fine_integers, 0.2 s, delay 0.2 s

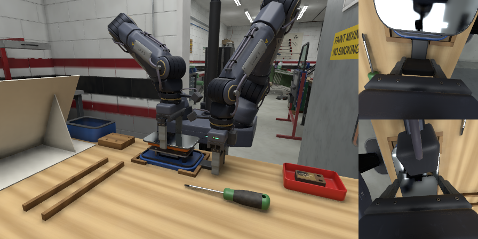R 430 0 956, 0 0 -100, 100 0 0, 101. L 430 159 897, 0 0 -100, -100 1 0, 64. Base. Camera 982 274 1198, -88 -39 -28, -41 91 1
42984,33,95568,-22180,-22218,46,10118,43037,15892,89698,22109,-22309,20,6390,0,0,0

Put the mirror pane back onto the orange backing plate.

42827,165,95407,-22145,-22264,30,9165,43109,15880,89556,22089,-22300,37,5395,-4,-5,-2
